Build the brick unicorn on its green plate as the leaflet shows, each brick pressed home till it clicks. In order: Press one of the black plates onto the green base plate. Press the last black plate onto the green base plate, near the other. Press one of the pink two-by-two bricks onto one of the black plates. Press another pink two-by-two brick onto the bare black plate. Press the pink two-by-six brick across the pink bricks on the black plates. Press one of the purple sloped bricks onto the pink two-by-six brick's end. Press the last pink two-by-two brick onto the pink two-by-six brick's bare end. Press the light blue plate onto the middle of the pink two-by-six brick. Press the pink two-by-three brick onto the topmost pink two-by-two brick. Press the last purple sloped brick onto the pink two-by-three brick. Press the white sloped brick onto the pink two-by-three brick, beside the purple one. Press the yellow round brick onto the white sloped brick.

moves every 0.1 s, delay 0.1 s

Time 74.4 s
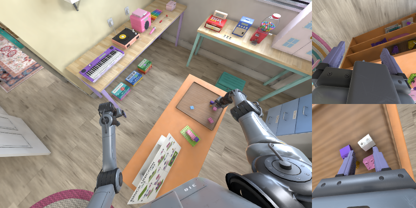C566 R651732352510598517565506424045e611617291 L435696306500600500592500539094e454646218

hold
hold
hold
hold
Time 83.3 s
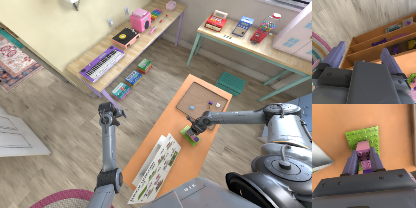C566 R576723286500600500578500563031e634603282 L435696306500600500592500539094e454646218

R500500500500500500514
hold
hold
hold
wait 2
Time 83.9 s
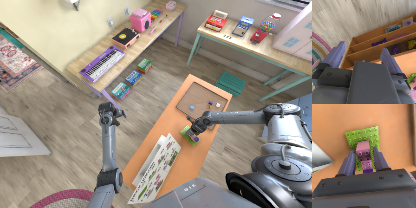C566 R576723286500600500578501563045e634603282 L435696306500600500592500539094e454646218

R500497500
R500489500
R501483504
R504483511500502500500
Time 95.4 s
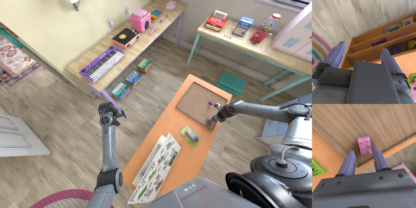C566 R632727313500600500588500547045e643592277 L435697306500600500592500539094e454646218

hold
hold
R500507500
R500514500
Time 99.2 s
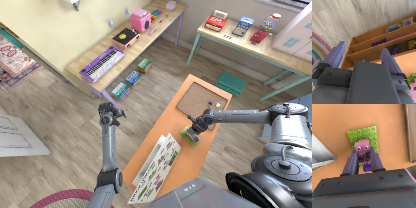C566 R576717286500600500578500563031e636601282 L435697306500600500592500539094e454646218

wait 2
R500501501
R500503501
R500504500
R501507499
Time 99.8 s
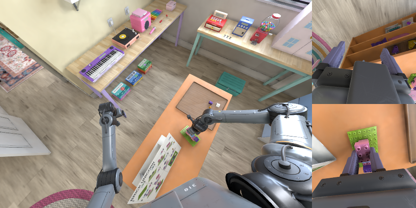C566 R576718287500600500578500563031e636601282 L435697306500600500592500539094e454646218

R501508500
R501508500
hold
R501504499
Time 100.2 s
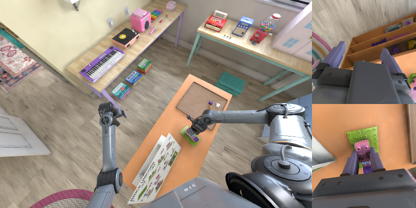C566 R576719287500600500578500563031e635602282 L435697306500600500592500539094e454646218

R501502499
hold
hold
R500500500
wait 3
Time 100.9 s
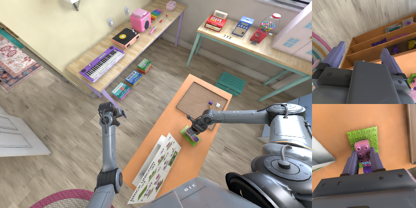C566 R576719287500600500578500563031e635602282 L435697306500600500592500539094e454646218

R500500500500500500514
hold
hold
hold
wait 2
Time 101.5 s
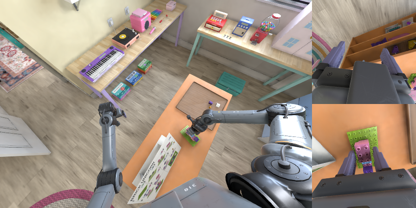C566 R576719287500600500578500563045e635602282 L435697306500600500592500539094e454646218

R500497499
R500489499
R503483503500501500500
R509483510500503500500
R517484518500506500500
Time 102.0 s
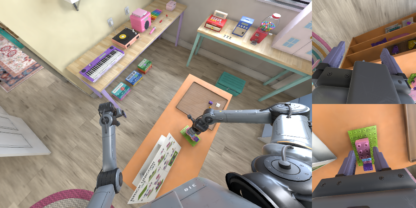C566 R577714288500600500579500562045e638597281 L435697306500600500592500539094e454646218

R525486527501511500500
R531489534501515500500
R533491536501517501500
R534492538501519501500
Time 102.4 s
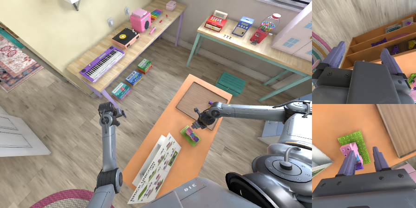C566 R588708300500600501589500546045e643589279 L435697306500600500592500539094e454646218

R535493538501520500500
R535493538501520500500
R535493537501520500500
R534493537502520500500
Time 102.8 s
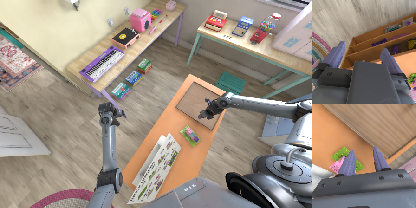C566 R604705317499600503598500517045e645585278 L435697306500600500592500539094e454646218

R534493537502520500500
R535493537502520500500
R535494538501520500500
R535494537501519499500
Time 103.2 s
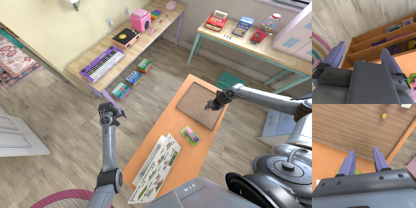C566 R619702334500600505599500486045e644585280 L435697306500600500592500539094e454646218

R533494537502519499500
R533494535502519499500
R530495532501517499500
R525497527501514499500
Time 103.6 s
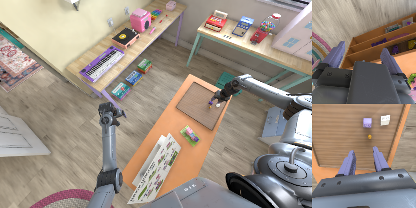C566 R634699350503600507591500458045e638589285 L435697306500600500592500539094e454646218

R518499520501509500500
R512501512500505500500
R506501505
R501500502
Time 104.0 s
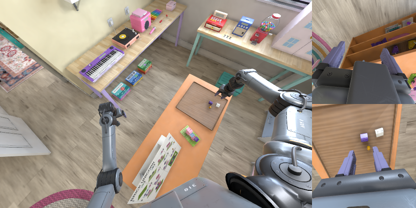C566 R641699357504600506585500447045e633593289 L435697306500600500592500539094e454646218

hold
hold
R500501500 L500501500
R500506500e501502500 L500506500e500506500
R500513500e501510500 L500513500e500514500
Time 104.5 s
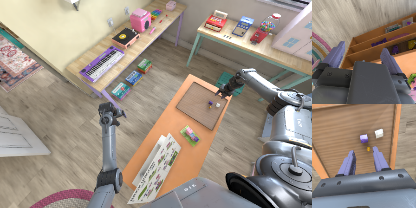C566 R641700358504600507585500447045e633593289 L435698306500600500592500539094e454646218

R500520499e501518500 L500520499e500520500
R500525499e499523500 L500524500e500521500
R500526500e498524501 L500526500e500521500
R500524500e499523500 L500523500e500521500
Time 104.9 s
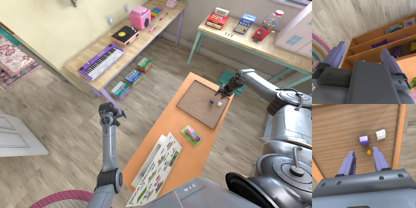C566 R637702357504600506585500447045e628594290 L430700306500600500592500539094e449647218

R500521501e500521500 L500521500e500521500
R501520500e501520500 L500521500e500521500
R500520500e501520499 L500520500e500521500
R500520500e501521499 L500520500e500521500
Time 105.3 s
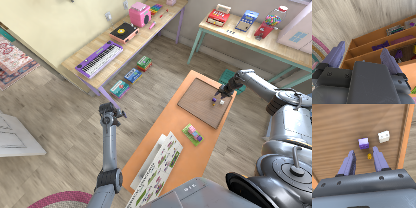C566 R632699353504600507585500447045e623591286 L425696303500600500592500539094e444644215

R500519500e501520499 L500519500e500521500
R500515500e503517498 L500515500e500521500
R500508500e503510498 L500508500e500514500
hold
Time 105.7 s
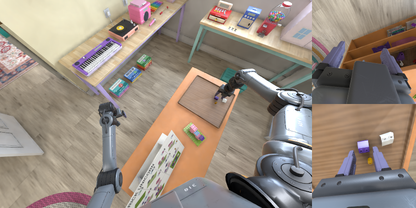C566 R633698356504600507585500447045e625591288 L426696304500600500592500539094e446645216

hold
hold
hold
R500502500
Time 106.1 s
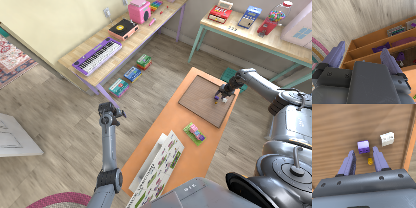C566 R639697357504600507585500447045e631590289 L432695306500600500592500539094e451644218

R500508501
R500515501
R499519500
R499518500
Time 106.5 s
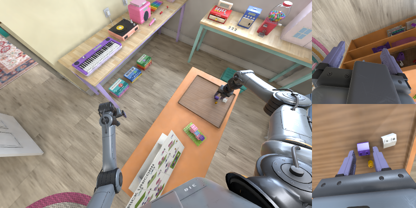C566 R639702357504600506585500447045e628593290 L432695306500600500592500539094e451644218

R500514500
R500508500
R500504500
hold
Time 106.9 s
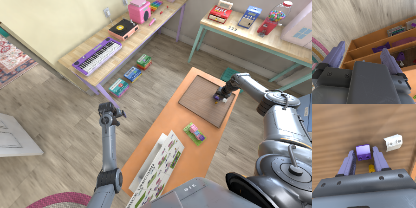C566 R639707357504600506585500447045e625596291 L432695306500600500592500539094e451644218

R500500500
hold
R500500500500501500460
R500500500500501500460
R500500500500500500460
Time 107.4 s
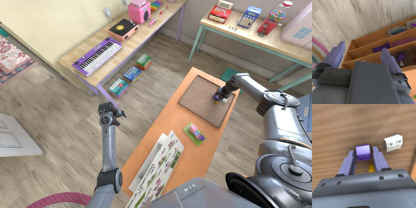C566 R639707357504600506584500446045e625596292 L432695306500600500592500539094e451644218

hold
R500500500500500500468
hold
R500499500
R499490498500501500500
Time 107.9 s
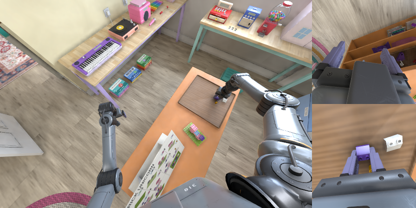C566 R639707357504600506584500446031e625596291 L432695306500600500592500539094e451644218

R497481495500503500500
R491475487500509500500
R482474478500515500500
R475477470500521500500
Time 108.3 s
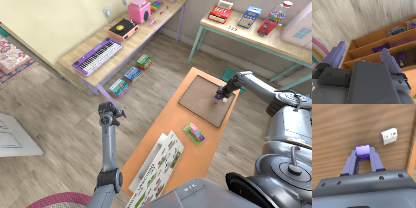C566 R636698353505600506579500438031e636588284 L432695306500600500592500539094e451644218

R469482465500526500500
R467487462499529501500
R466490461499530501500
R466492461500530501500
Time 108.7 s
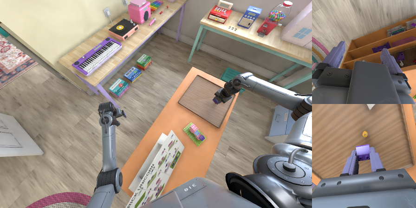C566 R623690337507600504548500412031e643580277 L432695306500600500592500539094e451644218

R466492461500530500500
R466492461499531500500
R466493462499531501500
R466493461500530501500
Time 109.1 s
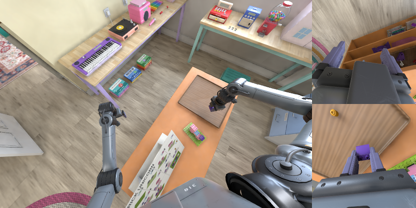C566 R608686320509600501504500400031e645577275 L432695306500600500592500539094e451644218

R466492461500530500500
R466492461499530500500
R466493462499530501500
R467494462500530500500
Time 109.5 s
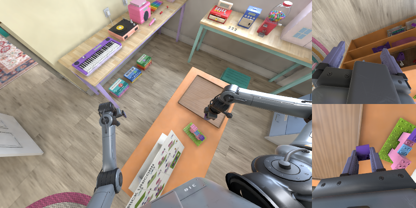C566 R592683303508600497459500409031e644579276 L432695306500600500592500539094e451644218

R468495462499529500500
R471498467499524500500
R476501473500519500500e491513509
R485505482500512500500e493510506
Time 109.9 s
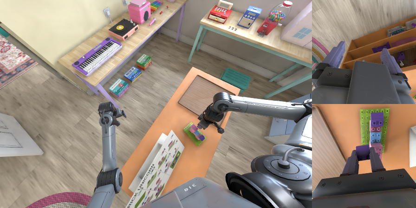C566 R579681287506600494427500431031e641585279 L432695306500600500592500539094e451644218

R492507491500506500500
hold
hold
R500500501
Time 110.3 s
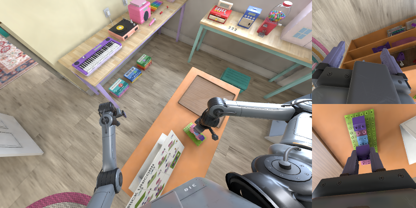C566 R576683283505600494422500438031e640588279 L432695306500600500592500539094e451644218

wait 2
R500500500
hold
R500502500
R500503500
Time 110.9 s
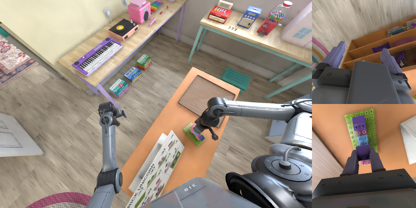C566 R576684283505600494422500438031e639588279 L432695306500600500592500539094e451644218

R500503500
R500505500
R500508500
R500510500
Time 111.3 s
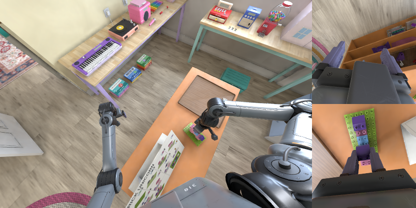C566 R576685283505600494422500438031e639588279 L432695306500600500592500539094e451644218

hold
R500509500
R500507500
R500506500
R500505500
hold
R500505500500500500500
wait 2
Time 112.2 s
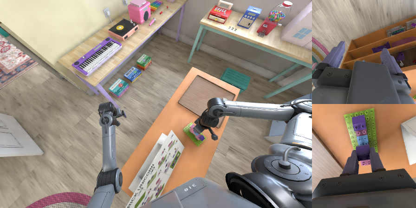C566 R576685283505600494422500437031e639588279 L432695306500600500592500539094e451644218

R500501500
R500498500
R500497500
R500498501
R499501501
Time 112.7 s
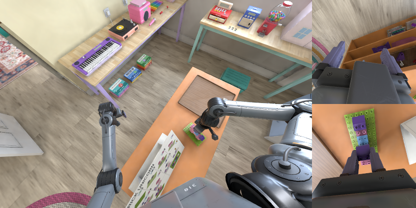C566 R576684284505600494422500438031e640588279 L432695306500600500592500539094e451644218

R499504500
R500507500
R501509500
R500507500
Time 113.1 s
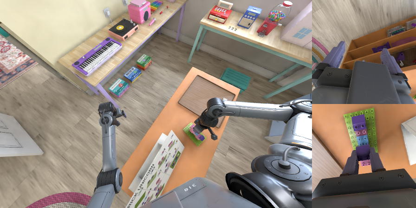C566 R576686284505600494422500437031e639589279 L432695306500600500592500539094e451644218

hold
R500503500
R500501500
hold
hold
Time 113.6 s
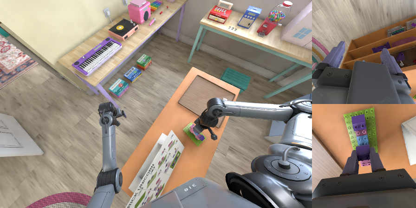C566 R576686284505600494422500437031e639589279 L432695306500600500592500539094e451644218

R500501500500500500514
hold
hold
hold
R500499499
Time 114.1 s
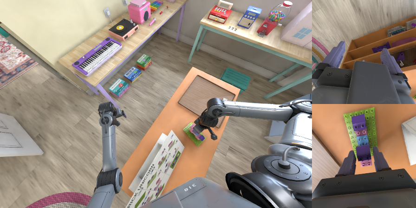C566 R576686284505600494422500437045e639589279 L432695306500600500592500539094e451644218

R500490499
R501481501
R505477504500498500500
R510478508500494500500
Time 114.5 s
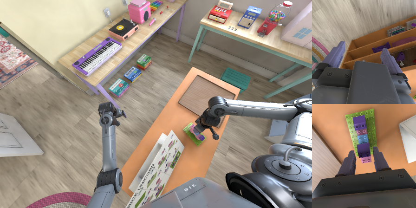C566 R576679284505600494423500437045e641585279 L432695306500600500592500539094e451644218

R521485517500488500500
R530493526500482500500
R537500530500476500500
R539506532500472500500
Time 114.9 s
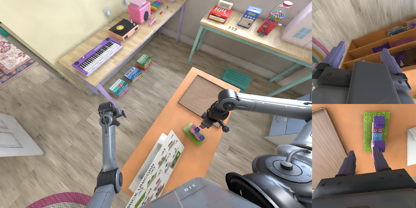C566 R589675294506600496442500419045e646574274 L432695306500600500592500539094e451644218

R539510533500470500500
R539512533500469500500
R539512532500469500500
R539512533501469500500
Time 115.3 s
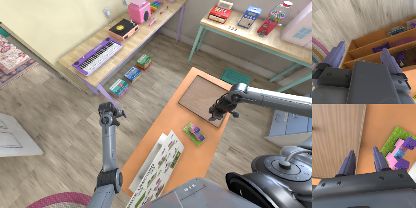C566 R606680309508600498485499401045e648570271 L432695306500600500592500539094e451644218

R538512533501469500500
R538512532500469500500
R538513532500469500500
R538513533501470500500
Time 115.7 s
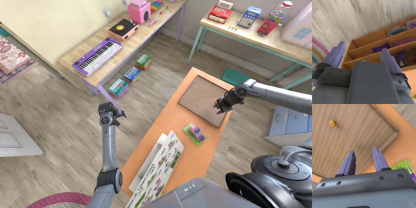C566 R623686323507600502531499405045e647571272 L432695306500600500592500539094e451644218

R538512533501470500500
R538511532500469500500
R538512532500469500500
R537513532501470500500
